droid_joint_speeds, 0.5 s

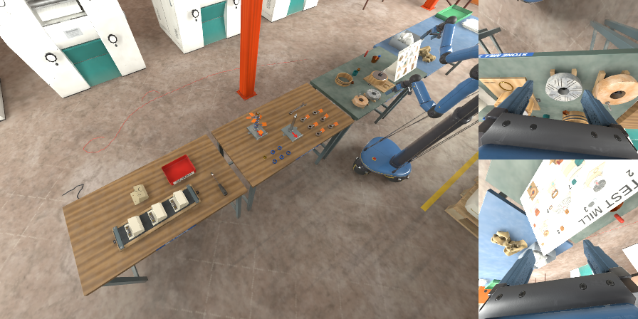R joints 46 36 95 0 -105 0, 502 -654 346, 32 -32 -89, 72 69 1, 94. L joints -25 -8 120 0 -91 0, 422 56 148, 34 -15 -93, 42 91 0, 94. Torso joints 829. Base. Camera 410 2137 1446, 34 -36 -87, -71 -70 1

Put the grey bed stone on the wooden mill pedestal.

[0.00, 0.00, 0.02, 0.00, -0.01, 0.00, 0.00, 0.01, -0.01, 0.01, 0.00, 0.00, 0.00, 0.00, 0.000, 0.106, -0.232, 0.396]
